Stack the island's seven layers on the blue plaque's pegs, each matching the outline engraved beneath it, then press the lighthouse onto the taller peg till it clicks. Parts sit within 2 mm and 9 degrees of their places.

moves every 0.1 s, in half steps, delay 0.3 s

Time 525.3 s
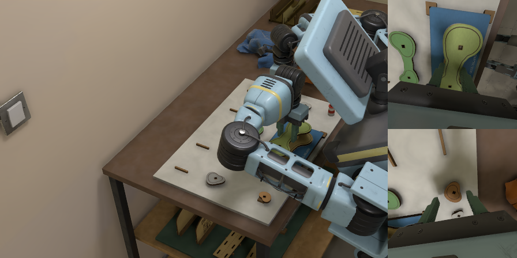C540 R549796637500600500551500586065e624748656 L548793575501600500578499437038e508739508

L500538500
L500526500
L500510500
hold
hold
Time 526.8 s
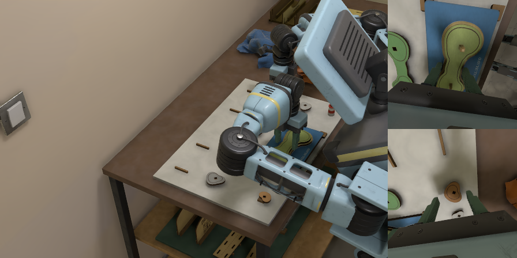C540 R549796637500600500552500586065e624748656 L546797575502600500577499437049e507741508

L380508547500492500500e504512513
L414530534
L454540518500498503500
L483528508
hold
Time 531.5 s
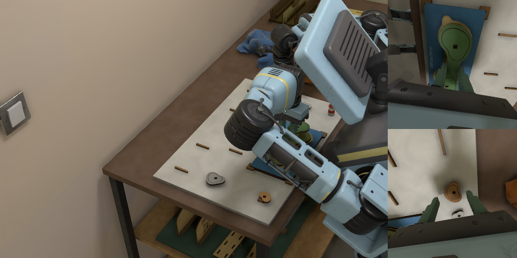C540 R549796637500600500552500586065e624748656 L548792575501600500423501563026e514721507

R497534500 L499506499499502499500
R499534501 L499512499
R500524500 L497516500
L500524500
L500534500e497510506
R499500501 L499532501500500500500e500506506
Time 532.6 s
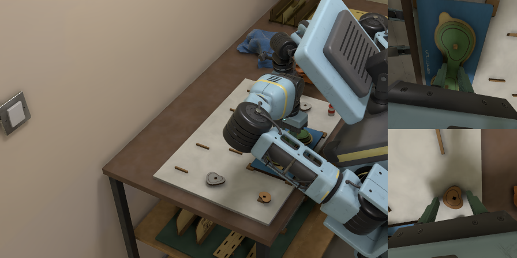C540 R549803637500600500552500586065e624751657 L548800575502600499424502564026e513724508

R500500500501500499460 L500502500500500500540
R500500500501500499460 L500502500500500500540
R500500500500500500460 L500502500500500500533
R500500500500500500460 L499502501
R500500500500500500490
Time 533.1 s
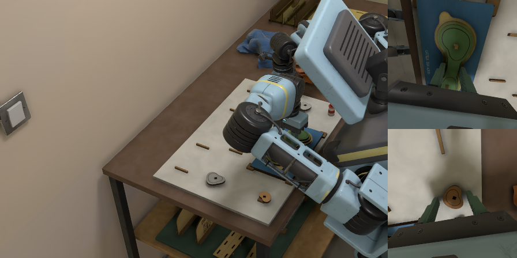C540 R549803637500600501552499586051e624751656 L548800575501600500424501564049e513724508

R500500500500500500490
R499488499500500500490 L499486499
R499466496e499478499 L496464496
R495446472500510500500 L474454484500516500500
R491440432500526500500 L438456465500542500500
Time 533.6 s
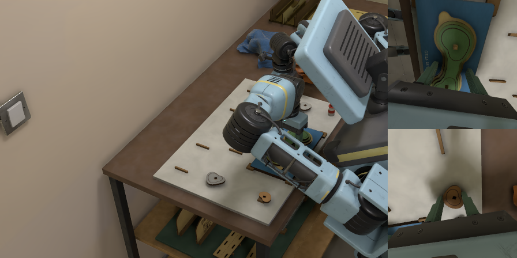C540 R549802637500600501552499586043e624751656 L548800575502600500424501564067e513724508

R485454399500540500500 L410468450500564500500e462510424
R482478380500552500500 L400486446500578500500e460522422
R482494372499558499500 L401498444499586501500e463534425
R483502371497560500500 L403502446499588501500e470534430
R483502373499560501500 L404500447499586501500
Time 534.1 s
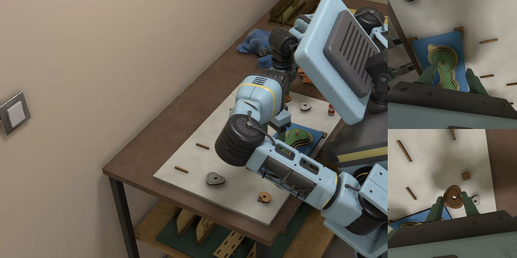C540 R546790617500600501574499568043e614742652 L530790565501600500458500591067e506725492

R482498375500558500500 L406498449500586500500e475550435
R482502378500556500500 L407506447500584500500e477564443
R480506376499554501500 L403514446499580501500
R484510392499542501500 L417522455499566501500
R490516425500522500500e461490452 L449532471500536500500
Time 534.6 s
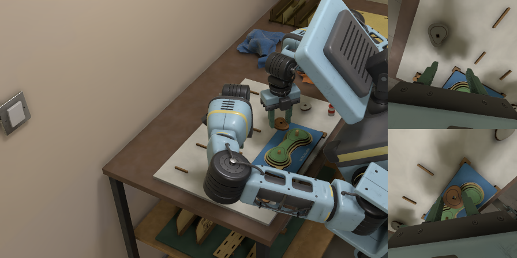C540 R541790585500600501597499524043e598737641 L506790552501600501530499595067e500734477

R496518460500508500500e477500472 L474532486500514500500
R498510486e493502493 L492518497
L499504501
hold
R500500500
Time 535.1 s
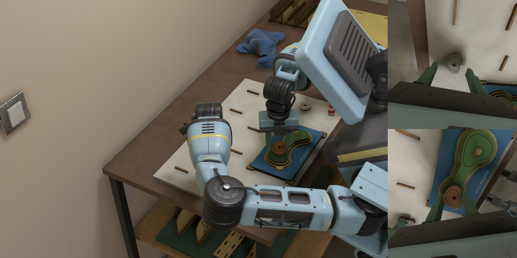C540 R538794564500600501600500499043e584735626 L490797544501600501565499576067e497745467

L500508500
R500500500499502499500 L501524501
R500502500499504499500 L503532500
R500510500 L503528500
R500518500 L501518501
R500520500
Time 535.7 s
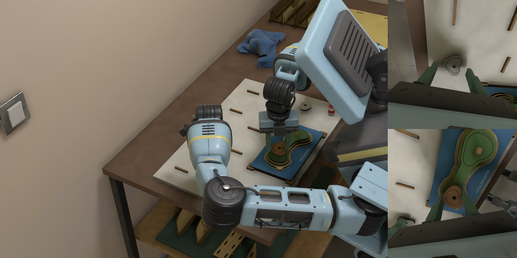C540 R538794564501600500600499498043e584735626 L490800544501600500565499576067e497747467

R500518500500500500500 L500502500
hold
hold
R500500500500500500513 L500500500499500501460
L500500500499500501460
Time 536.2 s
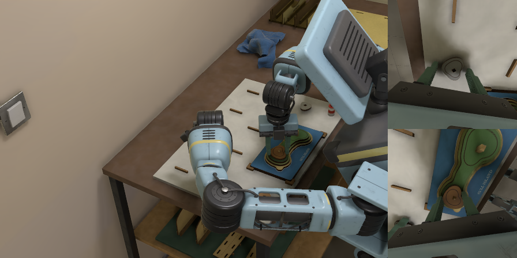C540 R538798564500600500600500497043e583737626 L491804544501600500565499576067e496748467

L500498500500500500460
L500500500500500500460
R501498501 L500500500500500500490
R503480506 L500500500500500500490
R505460512500504500500 L500500500500500500490
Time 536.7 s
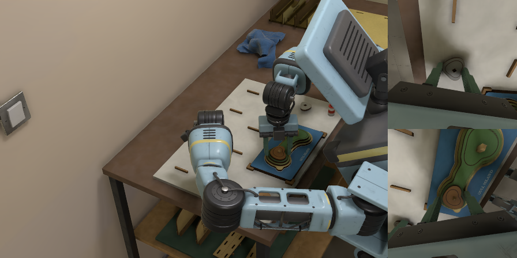C540 R538798564500600500600500497056e583737626 L491804544500600500565500576046e496748467

R517460536500532500500
R530472562500564500500 L500498500
R533484568500586500500e558476547 L501480501
R529494560500594500500e554474537 L507458504500502500500
R526498555501598499500 L528442518500522500500
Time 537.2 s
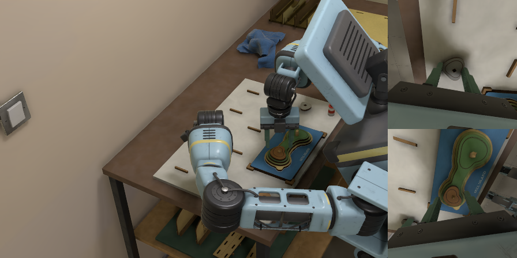C540 R541791569500600500598500480056e590733632 L491804544500600500565500576046e496748467

R526500555501598499500 L554438534500548500500
R528500556500598500500 L571458546500570500500e506474544
R528500556500598500500 L577482551500582500500e505484550
R526500555500598500500 L579496552499586499500e505496558
R526500555501598499500e549504529 L579498552499586499500e508500564
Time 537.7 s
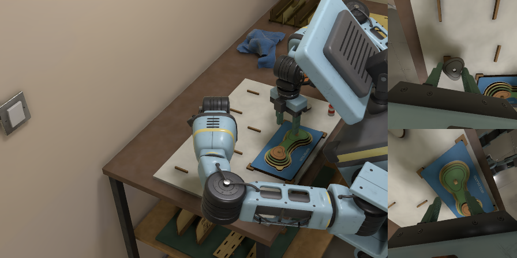C540 R549790586500600500545500411056e605728642 L499791549500600500582500558046e498741473

R526500555501598499500e549512529 L579500552500586500500e508502564
R526502555500598500500e549518529 L580502551500586500500e515504566
R526500555500598500500e550522527 L580500551500586500500e515502568
R528500556500598500500 L579500552500586500500e522502570
R526502555501598499500e549514520 L579500552499586499500e526504572
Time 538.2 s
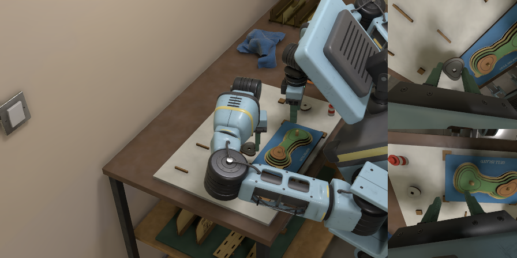C540 R556790601500600500455500411056e619729650 L521790563500600500598500479046e500741491

R526502555501598499500e546524520 L580498551500586497500e530506573
R528510559500596500500e550524519 L582502552501582499500e537506572
R528516562500590500500e552518515 L583504554500574500500
R524526549500560500500e539516510 L568508543500546500500
R516534532501528499500 L547512530500520500500
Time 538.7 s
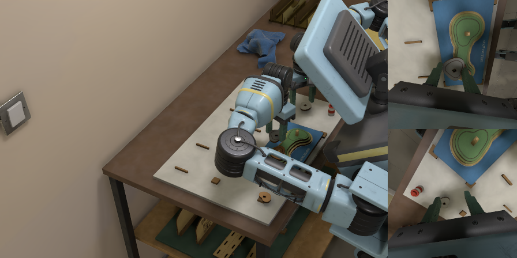C540 R564790617499600500401499484056e633735655 L543790577501600500551499414046e508742511

R507524513501510499500 L522508515
hold
R500500500
R500500500
R500502500
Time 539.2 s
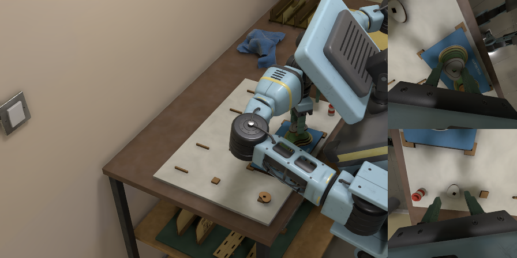C540 R568796626500600501403500523056e639738657 L557792586501600500523499403046e515743521

R499516501 L500502500
R497532503499500501500 L499504499501500499500
R499532501 L499508499
R500524500 L500512500
R500512500 L500522500
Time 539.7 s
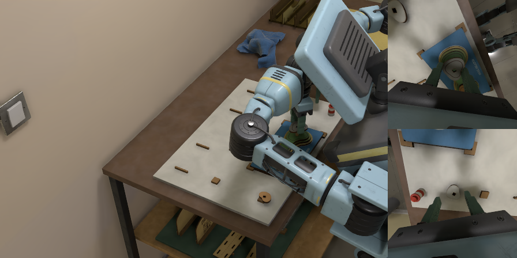C540 R568799627500600501403500522056e639740658 L557792585501600500524500403046e514743521

R500504500 L500528500
L499524501
L500516500
L500508500
hold
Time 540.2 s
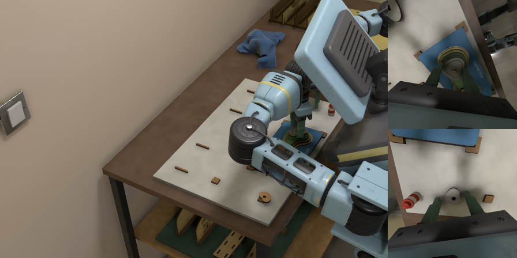C540 R568803627499600500403499522056e639741658 L557797585502600500524500403046e514747521

hold
R500500500500500500460 L500502500501498501512
R500500500500500500460
R500500500500500500460 L500500500500500500500
R500500500500500500464
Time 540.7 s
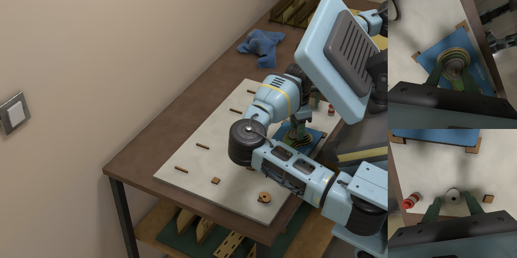C540 R568803627499600500403499522055e639741658 L557798585502600500524500403048e513747520

hold
hold
R500490500 L500490500
R499472499 L500468500
R496454490500484500500 L489456480500508500500
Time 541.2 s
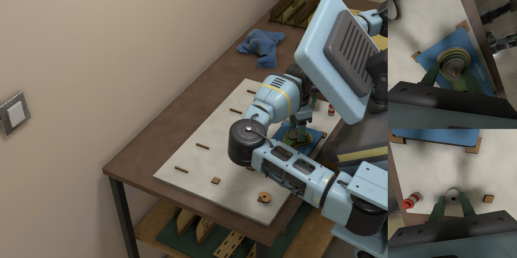C540 R568803627499600500403499522035e639741658 L557798585502600501524500403058e513747520

R491446470500454500500e479472489 L468464434500526500500e464482441
R486452453500430500500e469470488 L451478401500544500500e447494410
R484470444501416499500 L447490391499564501500e446508398
R485486446500412500500 L449498392499576501500e454518398
R483494447499412499500 L450502394497580500500e460524392
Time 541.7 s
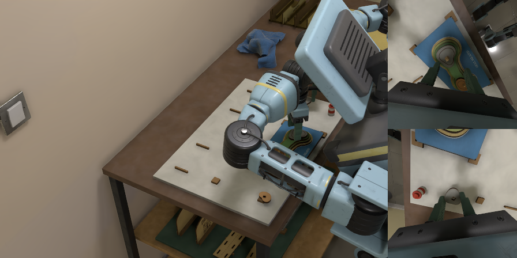C540 R566792621499600500400499491035e636736656 L550790573501600501506501400058e507744509

R484496444500412500500 L449502392497580500500e469524387
R482498443500412500500 L449500392499580501500e477522382
R484500441500412500500 L450504394499578501500
R482500443500412500500 L450514394497576500500
R482500443500412500500 L458524411499560499500
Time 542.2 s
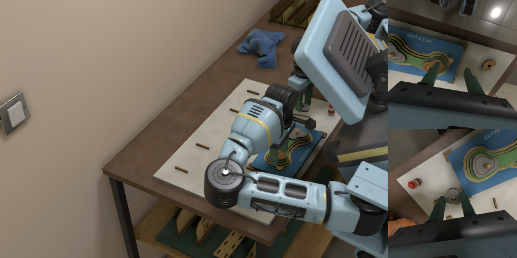C540 R562790605500600500440500420035e623734653 L536790544501600501437501422058e497749479

R482500440499414501500e447504476 L474534442499532499500
R484504444497428500500e451500474 L487532471497512500500
R486508453499458499500 L495516491
R491510467500482500500
R496506484
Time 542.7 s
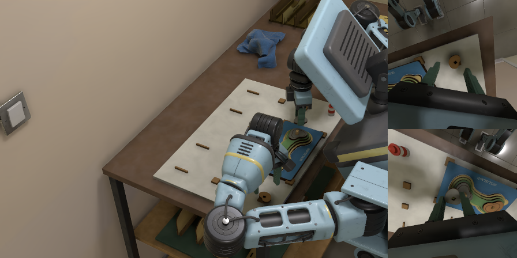C540 R557790589500600500515500401035e609735647 L527796524501600500410501457058e497757455

hold
hold
hold
R499500501 L501518499503500500492
R497504500 L503534500
R497512500 L503534500
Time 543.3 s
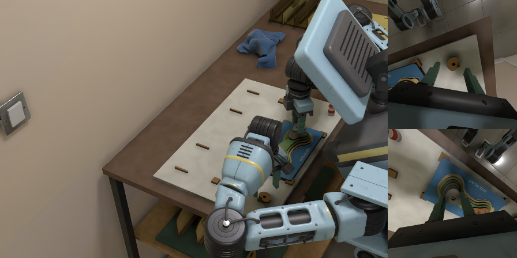C540 R555791585500600500523500403035e605735645 L527797524501600500410501457058e497758455

R500518500 L500522500
R501522501 L500512500
R500522500
R500514500
R500504500501498501500
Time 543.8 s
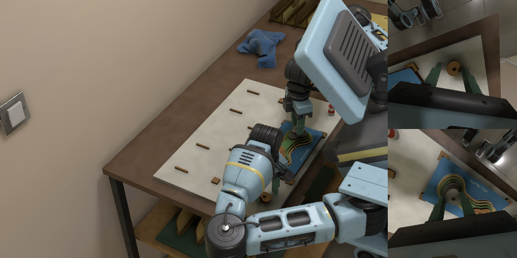C540 R555794585500600500523500403035e604737645 L527803524501600501410501457050e497761453

hold
hold
R500500500500500500512 L500500500500500500460
L500500500500500500460
L500500500500500500460
